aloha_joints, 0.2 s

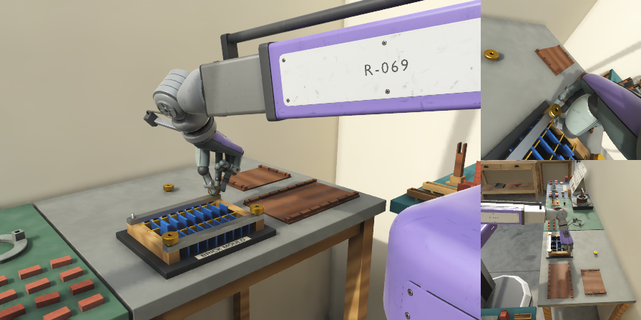R joints -18 81 100 -38 -79 90, 657 79 56, 1 0 -100, 41 -91 0, 12, tips 10 33 121, 24 63 122, 5 58 120, -8 29 64, -17 31 57. Torso joints 697. Base. Camera -57 437 337, 83 -49 -27, -51 -86 -1
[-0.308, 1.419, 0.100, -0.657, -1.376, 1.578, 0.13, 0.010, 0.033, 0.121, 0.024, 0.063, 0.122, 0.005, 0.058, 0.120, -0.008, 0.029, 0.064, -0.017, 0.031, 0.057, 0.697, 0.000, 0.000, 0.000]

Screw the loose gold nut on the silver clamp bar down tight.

[-0.307, 1.434, 0.152, -0.606, -1.641, 1.899, 0.00, 0.022, 0.058, 0.109, 0.022, 0.051, 0.118, 0.005, 0.053, 0.118, -0.008, 0.029, 0.063, -0.017, 0.031, 0.058, 0.697, 0.000, 0.000, 0.000]
